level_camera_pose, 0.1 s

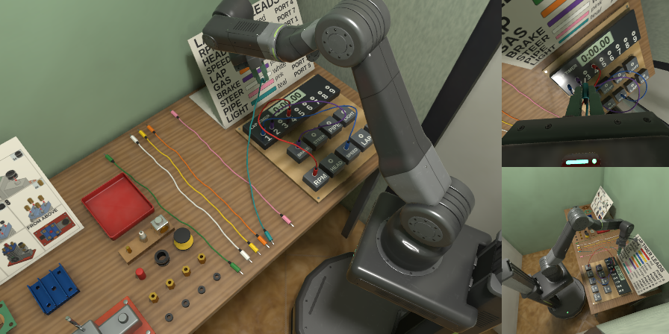R 41 828 860, 33 94 2, 92 -33 21, 11. Base. Camera 1042, 1 83 56, 100 -1 0
R510707465533594502592467521011 B500500500

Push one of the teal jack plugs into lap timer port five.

R523712471522594472596484521000
